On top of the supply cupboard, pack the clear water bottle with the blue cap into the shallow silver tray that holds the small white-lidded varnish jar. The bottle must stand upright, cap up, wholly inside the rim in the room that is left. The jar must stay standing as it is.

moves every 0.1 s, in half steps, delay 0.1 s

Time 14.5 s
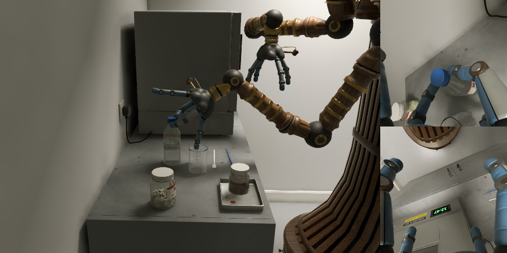C518 R594582652499600498407499464196t500390679i609500679m500609679r391500679e592528756 L487606575418556487485500599027t500523679i644500659m500477680r356500659e634621584

Lt500494496i500500499m500511494r500500499
Lt500488493i496500503m500520489r503500503
Lt500483490i493500506m500526484r507500506
L503490500i493500505r508500506
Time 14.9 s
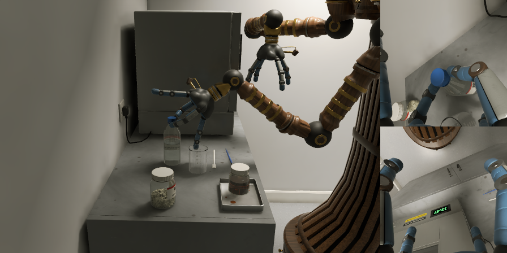C518 R593583652499600498407499464196t500390679i609500679m500609679r391500679e592528756 L487606575419557487485500599023t500522678i638500664m500479678r359500662e634621584

L503476500t500489494i494500504m500517491r509500507
L503460500t500491496i495500504m501513494r507500505
L503448497501500502500t500489495i492500505m503516492r506500504
L505436496t500487493m503519489r503500502
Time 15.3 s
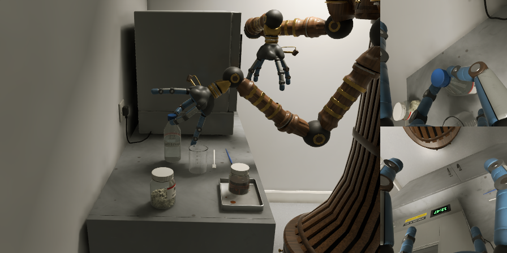C518 R593582652499600498407499464196t500390679i609500679m500609679r391500679e592528756 L487601575418556487485500599023t500522678i631500669m498479679r369500669e630619585

L508424494t500485492i496500503m503522487r503500502
L512422487500498500500t500483490i496500502m503525485r503500502
L520428478500496500500t500481489i498500501m502527483r502500501
L528438465500494500500i502500498
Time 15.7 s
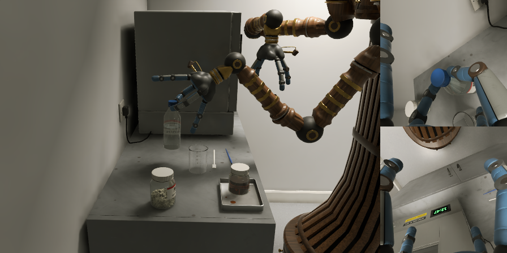C518 R593582652499600498407499464196t500390679i609500679m500609679r391500679e592528756 L489586573418556487484500599022t500521678i624500674m499479678r373500672e623615587

R503498497 L538450455500494500500t500482489r501500500
L547468444500492500500r503500501
L555482432500490500500r504500502
L561492424500490500500r505500503
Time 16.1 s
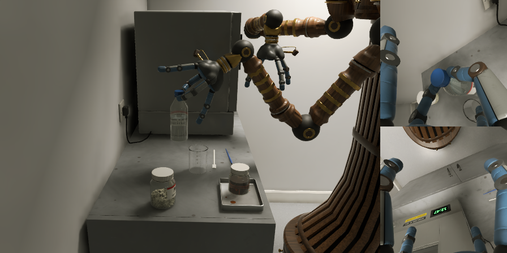C518 R594582652499600498407499464196t500390679i609500679m500609679r391500679e592528755 L497577562419556483479500598022t500521678i622500675m499479678r376500673e623615584

L565498421500490500500r506500503
L564498421500490500500
L566500420500488500500
L566500420500488500500
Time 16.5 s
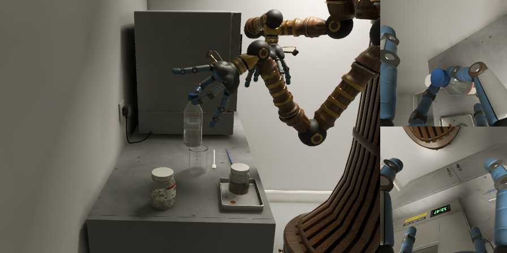C518 R594582652499600498407499464196t500390679i609500679m500609679r391500679e592528755 L511576545420556477472500596022t500521678i622500675m499479678r382500676e629619579

L566500420500488500500m502527483r502500501
L566500420502490499500
L566498420500490497500
L565498421499490498500
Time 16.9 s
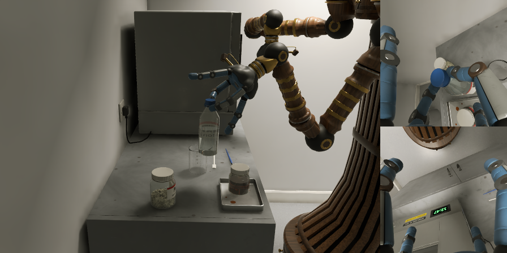C518 R594582652499600498407499464196t500390679i609500679m500609679r391500679e592528755 L525577527423556471464499593022t500521678i622500675m500479678r383500677e634622573

L565500421500488500500
L564498424500488500500
L561498430500490500500
L553498439500492500500
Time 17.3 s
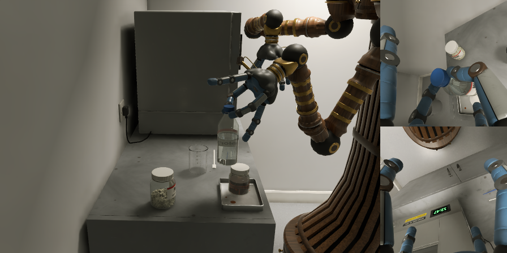C518 R594582652499600498407499464196t500390679i609500679m500609679r391500679e592528755 L538577510425556465457499590022t500521678i622500675m500479678r384500677e638624568

L542498448500492500500
L534498460500494500500
L528498471500496500500
L519498482500496500500
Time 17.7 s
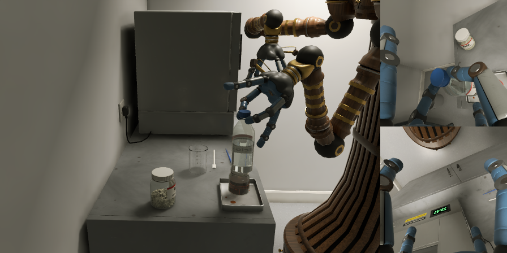C518 R593582652499600498407499464196t500390679i609500679m500609679r391500679e592528755 L547578499427557462453499588022t500521678i622500675m500479678r384500677e639624565

hold
hold
hold
hold
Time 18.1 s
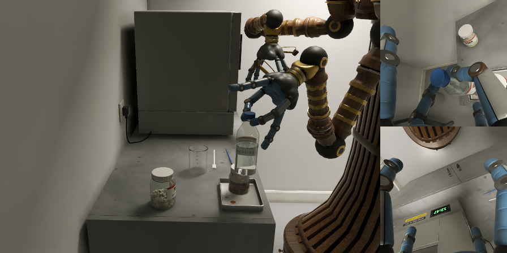C518 R593582652499600498407499464196t500390679i609500679m500609679r391500679e592528755 L548578497428557461452499587022t500521678i622500675m500479678r384500677e640624565

hold
L504496502
hold
hold
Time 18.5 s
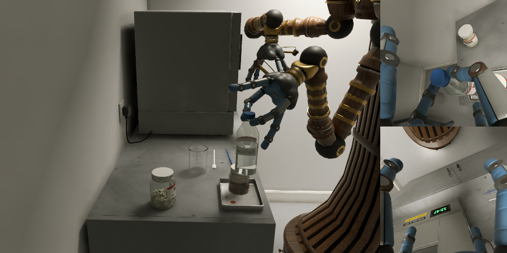C518 R593582652499600498407499464196t500390679i609500679m500609679r391500679e592528755 L548578497428557460452499587022t500521678i622500675m500479678r384500677e640624565

hold
L503510503
L503526503
L504538502
